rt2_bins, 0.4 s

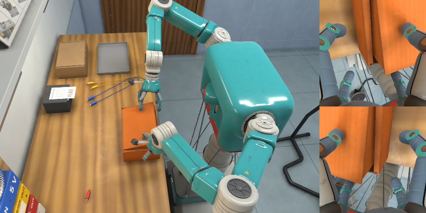R 397 -49 87, 12 37 -92, -69 -63 -34, 100, tips 0 -58 123, 55 0 123, 0 55 123, -55 0 123. L 398 181 89, 9 -37 -92, 66 -67 33, 99, tips 0 57 123, 55 0 123, 0 -55 123, -55 0 123. Base. Camera 474 725 958, -11 -65 -75, -99 12 3

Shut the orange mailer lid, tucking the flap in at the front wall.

0 125 127 120 112 136 127 50 128 128 128 128 128 128 128 128 128 128 128 128 125 129 120 144 136 129 51 128 128 128 128 128 128 128 128 128 128 128 128 128 128 128
